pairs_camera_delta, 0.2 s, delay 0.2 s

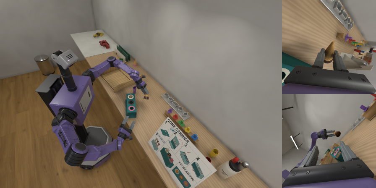R -85 212 1064, 42 -78 47, 62 62 48, 70. L 50 -11 1261, 51 78 36, 58 0 -82, 30. Base. Camera 1065, 7 -70 -71

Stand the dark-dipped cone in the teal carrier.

R: position x=+23 y=-32 z=+4 rotation rx=+9.8 ry=-3.9 rz=+16.9 | L: position x=-60 y=+58 z=-79 rotation rx=-19.7 ry=-5.8 rz=+1.1 grip=-2
